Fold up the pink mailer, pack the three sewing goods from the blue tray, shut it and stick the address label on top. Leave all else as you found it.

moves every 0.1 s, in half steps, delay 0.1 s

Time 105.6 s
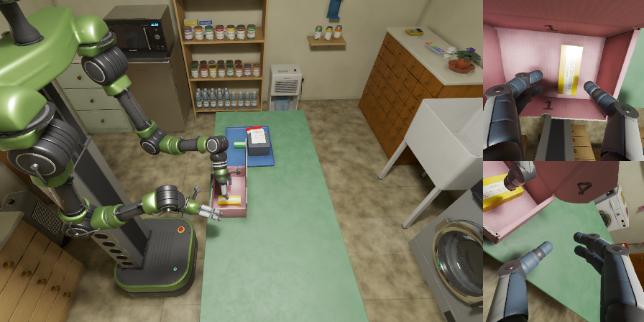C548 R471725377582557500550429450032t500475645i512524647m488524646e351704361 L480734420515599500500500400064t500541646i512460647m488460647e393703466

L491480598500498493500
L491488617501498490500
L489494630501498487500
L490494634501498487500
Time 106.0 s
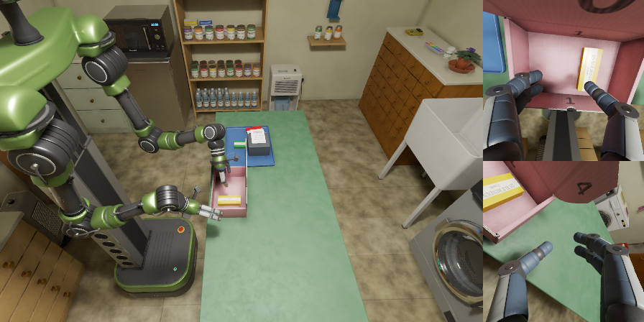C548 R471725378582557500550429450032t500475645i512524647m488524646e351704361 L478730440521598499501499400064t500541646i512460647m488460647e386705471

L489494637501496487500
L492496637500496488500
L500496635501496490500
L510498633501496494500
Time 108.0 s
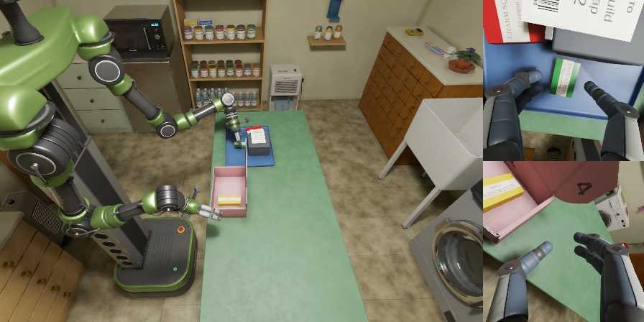C548 R471725378582557499550429450032t500475645i512524647m488524646e351704361 L494744511522597503512500401064t500541646i512460647m488460647e402700489

L504530491500492500500
L500534493
L498534497
L499532498
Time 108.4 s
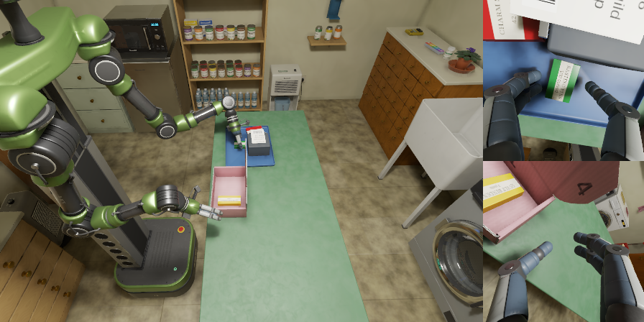C548 R471725378582557499550429450032t500475645i512524647m488524646e351704361 L495749510522598503516500401067t500543646i512458647m488458647e401700489

L497524499
hold
hold
hold
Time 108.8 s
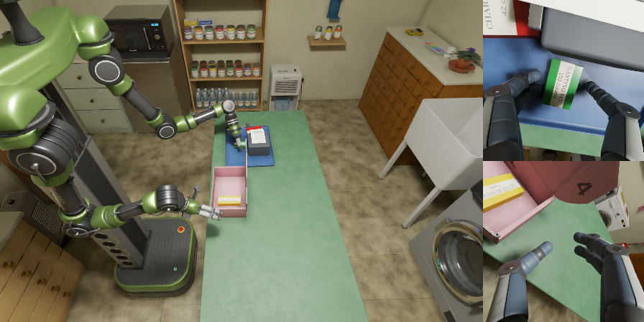C548 R471725378582557499550429450032t500475645i512524647m488524646e351704361 L495753510522597504516500401067t500543646i512458647m488459647e401700488

L499498498t500492500i500508500m500508500
L499492498t500488500i500512500m500512500
L498472497t500488500i500512500m500512500
L496448493499500498500t500488500i500512500m500512500
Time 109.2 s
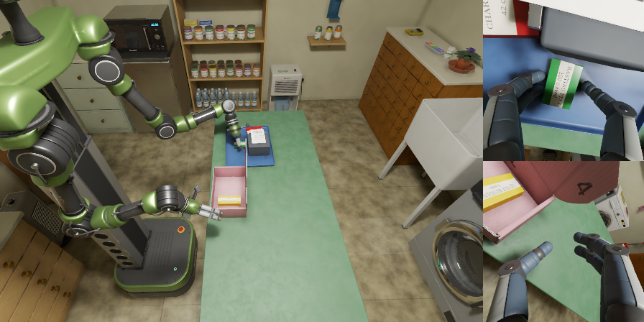C548 R471725378582557499550429450032t500475645i512524647m488524646e351704361 L495752510522597504516500401048t500533646i512468647m488467647e401700488

L488428477501500497500t500498500i500502500m500502500
L479418459500500496500t500494499i500505499m500505499
L471416438500500493500t500489497i500509498m500508498
L464420424500500493500t500497500i500504500m500503500
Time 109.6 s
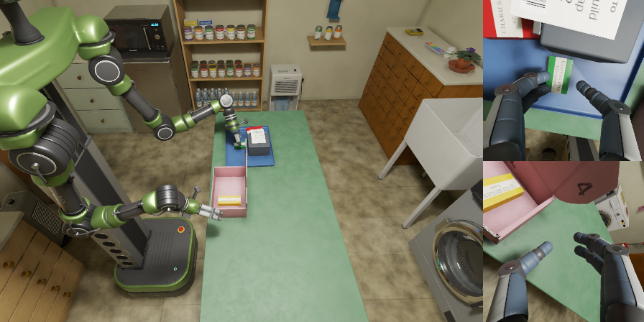C548 R471725378582557499550429450032t500475645i512524647m488524646e351704361 L492739504524597504516500401034t500525645i512475646m488474646e398702486

L456436407499500491500i500500501m500499500
L451456396499500491500t500498500i500502500m500502500
L447476385498500489500t500500501i500501500m500502500
L444488377500500488500t500497499i500503499
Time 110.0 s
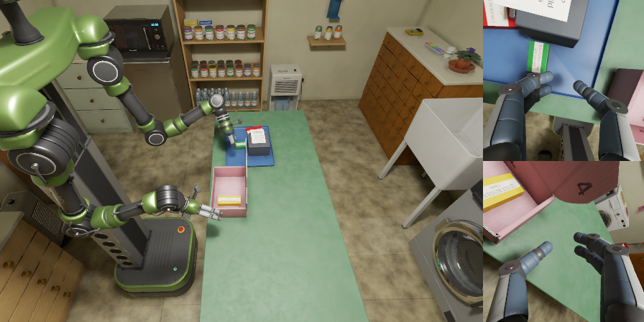C548 R471725378582557499550429450032t500475645i512524647m488524646e351704361 L485730487530595504516499401028t500522645i512478646m488476646e387705479

L450496371499498491500t500502501i500499501m500501501
L459498367i500499500
L479500365498500504500
L495504364499500510500t500501500
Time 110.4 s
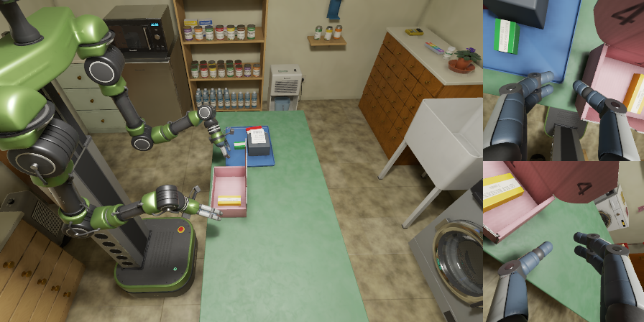C548 R471725378582557499549429450032t500475645i512524647m488524646e351704361 L478730465533594504517499401029t500524646i512477646m488477647e376706474

L508508370499500513500
L511512378499500513500
L512520398497500511500
L510534418498500508500
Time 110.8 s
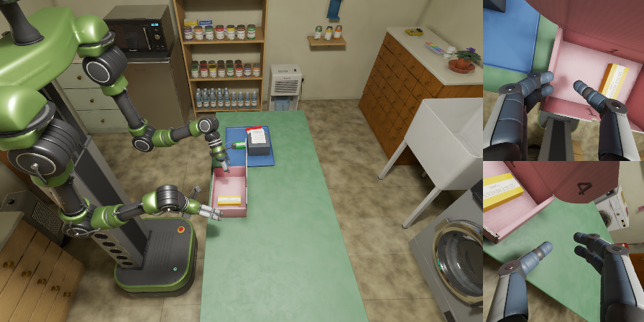C548 R471725378582557499550429450032t500475645i512524647m488524646e351704361 L480733442525597504517500402030t500524645i512477646m488477647e382706472

L510556441499500506500
L512574459
L512580474
L509574485
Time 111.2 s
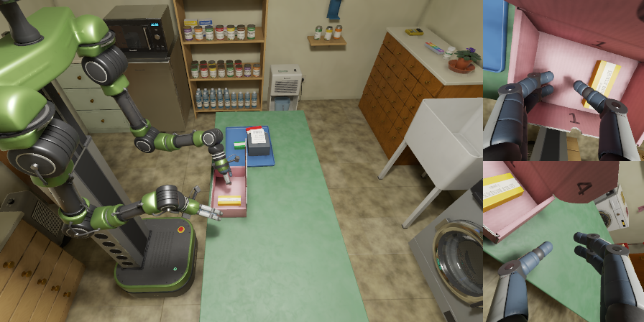C548 R471725378582557500550429450032t500475645i512524647m488524646e351704361 L482745435522597504518500402030t500524645i512477646m488477647e384705470

L505564492
L501550497
L499532498
hold
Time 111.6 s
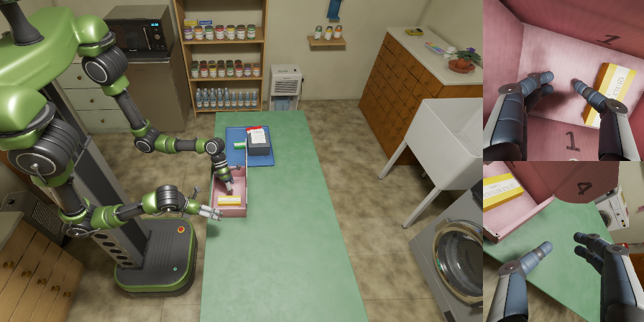C548 R471725378582557500550429450032t500475645i512524647m488524646e351704361 L483753434523597504518500402030t500524645i512477646m488477647e384705470

L498504501
hold
hold
L493458507t500509500i500491500m500490500
L489418512t500517500i500483500m500479499
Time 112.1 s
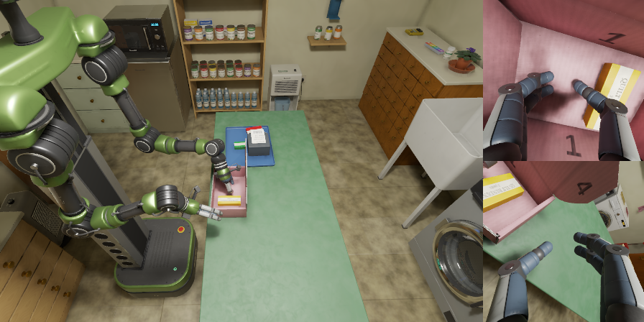C548 R471725378582557500550429450032t500475645i512524647m488524646e351704361 L483752434523597504517500402032t500525645i512476646m488476647e384705470

L486394518m500482500
L484402524m500489500
L486422537501500497500m500497500
L487442551
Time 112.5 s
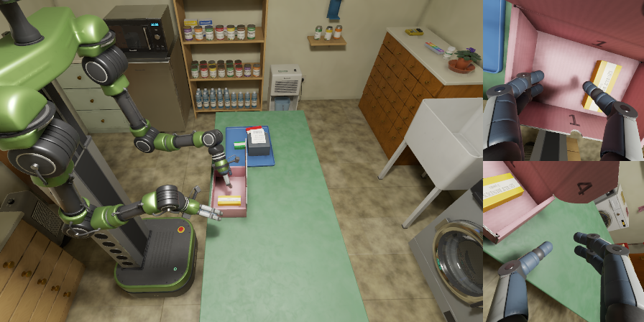C548 R471725378582557500550429450032t500475645i512524647m488524646e351704361 L481737437523597504517500402063t500540645i512461646m488460647e384705471

L486462572501500494500
L486478591500500493500
L485486611498500489500
L487490622500500488500
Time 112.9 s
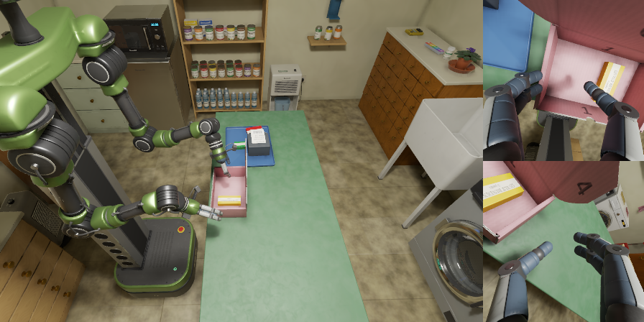C548 R471725378582557500550429450032t500475645i512524647m488524646e351704361 L479731450527596504517499402064t500541645i512460646m488460646e379706473

L495494628
L508496630501498497500
L526498628500498504500
L541500625500498512500
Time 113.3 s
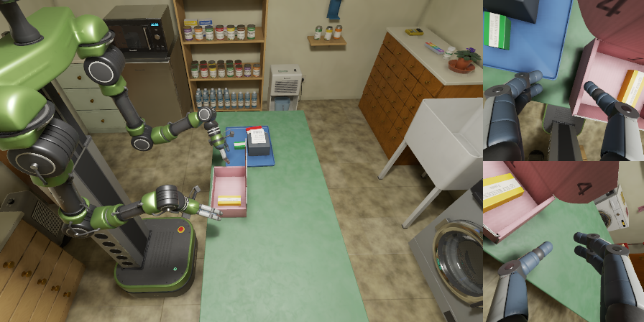C548 R471725378582557500550429450032t500475645i512524647m488524646e351704361 L479730471531595503517497402064t500541645i512460646m488460646e380706476

L549504620500500514500
L549510616501500516500
L546524608501500516500
L541542599501500513500
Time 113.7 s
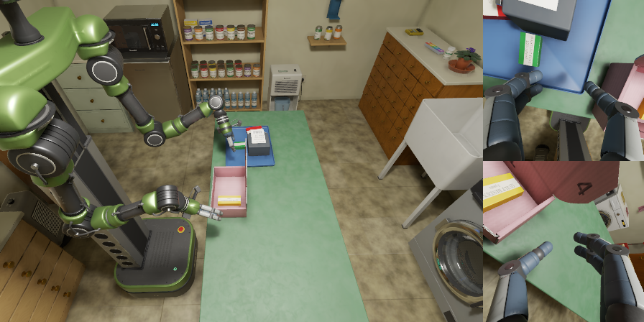C548 R471725378582557500550429450032t500475645i512524647m488524646e351704361 L487731492523597502518498402064t500541645i512460646m488460646e395703483

L539562592501498513500
L535574582500498512500
L525556555
L511530529
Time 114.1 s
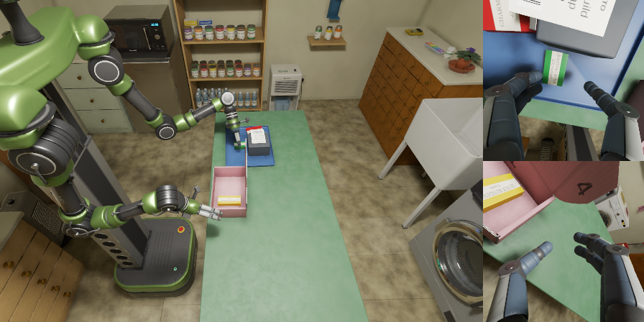C548 R471725378582557500550429450032t500475645i512524647m488524646e351704361 L494742508515599502518499402064t500541645i512460646m488460646e405699489

hold
hold
hold
hold
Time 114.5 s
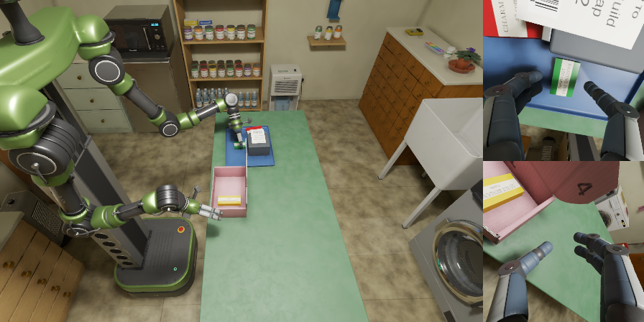C548 R471725378582557499550429450032t500475645i512524647m488524646e351704361 L494744510514599502519500402064t500541645i512460646m488460646e405698490

L501508494500492500500t500502500i500498500m500499500
L502518492500484500500
L500528493
L498534497
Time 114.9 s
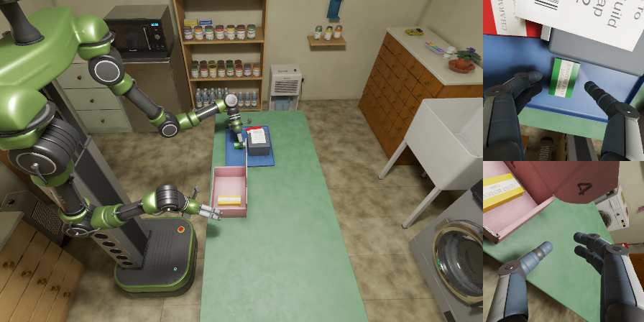C548 R471725378582557499550429450032t500475645i512524647m488524646e351704361 L495746509514599503524500403066t500542645i512459646m488459646e404699489

L499536498
L497534499
L499524498
hold
